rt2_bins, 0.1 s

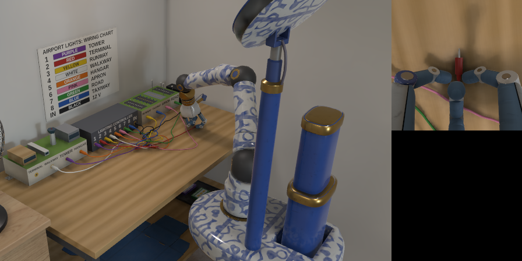R 519 -357 4, -1 -31 -95, -75 63 -20, 22, tips 0 -18 133, 16 9 133, 18 -11 95. Base. Camera -516 1185 960, 49 -74 -46, -82 -57 4

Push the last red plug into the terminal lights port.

0 128 128 128 128 128 128 216 128 128 128 128 128 128 128 128 128 128 128 128
